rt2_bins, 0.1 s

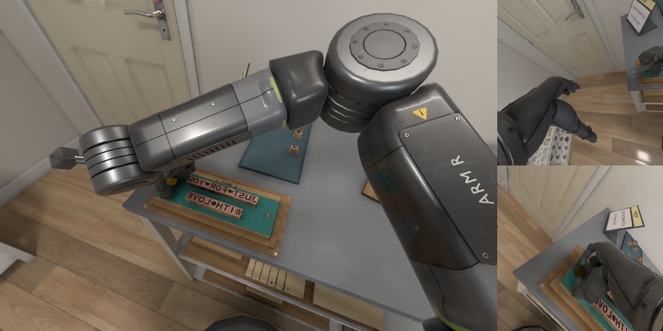R 492 85 26, 0 0 -100, 97 -25 0, 14, tips 16 27 106, 21 68 108, 7 45 70, -10 42 62, -21 41 57. L 385 334 276, 0 0 -100, -100 0 0, 96, tips 15 12 123, 21 -106 124, 4 -106 125, -13 -107 122, -28 -104 102. Base. Head -12 35. Camera 199 -15 405, 64 -17 -75, -20 -98 5

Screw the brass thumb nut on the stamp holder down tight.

0 128 128 128 128 128 128 226 126 128 128 130 127 128 128 128 128 128 128 128 128 128 128 128 128 128 128 128 128 0 128 128 128 128 128 128 128 128 128 128 128 128 128 128 128 128 128 128 128 128
